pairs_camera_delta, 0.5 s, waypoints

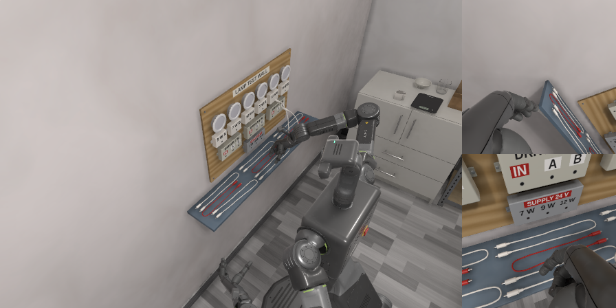R 222 21 1625, -40 87 29, -21 -39 89, 48, tips 15 4 123, 15 89 124, 6 44 74, -10 40 66, -21 39 60. L 20 426 1220, 32 -61 73, 89 -8 -46, 96, tips 15 12 123, 21 -106 124, 4 -106 125, -13 -107 122, -28 -104 102. Base. Camera 2149, -5 -73 -68

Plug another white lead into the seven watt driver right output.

R: position x=-6 y=+62 z=+45 rotation rx=+7.6 ry=-22.0 rz=-20.5 thumb thumb_x=+0 thumb_y=+1 thumb_z=+0 middle middle_x=+0 middle_y=+0 middle_z=+0 ring ring_x=+0 ring_y=+0 ring_z=+0 little little_x=+0 little_y=+0 little_z=+0 | L: position x=+0 y=+0 z=+0 rotation rx=+0.1 ry=+0.0 rz=+0.0 | base forward=+0 left=+0 turn_left=+0.0
